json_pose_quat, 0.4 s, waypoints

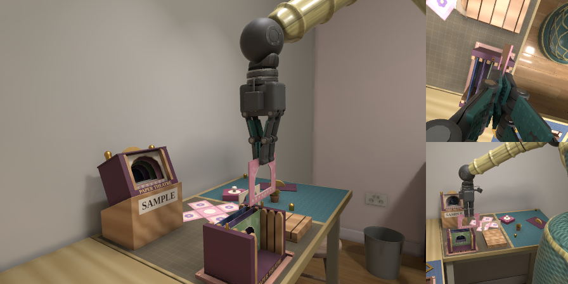R 697 164 227, -1 -1 -100, -97 23 1, 1. Camera 578 709 317, 39 -91 -11, -92 -39 -3
{"arm": {"position": [0.697, 0.164, 0.227], "rotation": [0.007, 0.620, -0.784, 0.001], "gripper": 0.001}}

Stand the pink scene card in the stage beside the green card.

{"arm": {"position": [0.705, 0.208, 0.215], "rotation": [0.004, 0.620, -0.784, 0.000], "gripper": 0.000}}
